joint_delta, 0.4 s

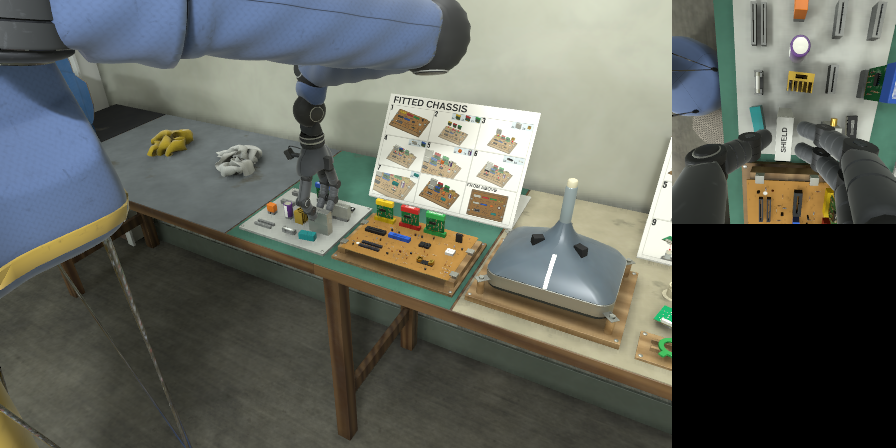R joints 76 17 -104 91 -72 -14 155, 707 27 839, 0 0 -100, 99 15 0, 30, tips 0 -27 177, 15 26 179, -15 25 178. Torso joints 866. Base. Camera -98 -829 1520, 60 60 -53, 67 -74 -6

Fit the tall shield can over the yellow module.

R497500499499503496498501t500500500i500500500m500500500 B500500500
